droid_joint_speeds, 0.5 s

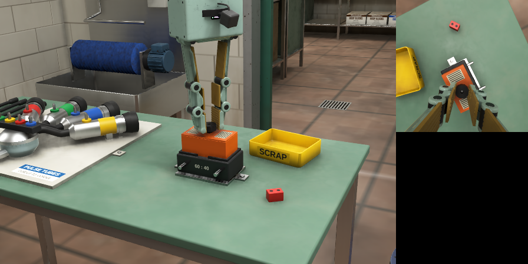R joints 38 49 82 0 49 87, 746 -557 119, 0 0 -100, 82 -57 0, 26. Torso joints 163. Camera 1541 -139 424, -82 -46 -35, -47 88 -4

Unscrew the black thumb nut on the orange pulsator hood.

[0.00, 0.00, 0.00, 0.01, 0.00, -1.57, 1.00, 0.000]
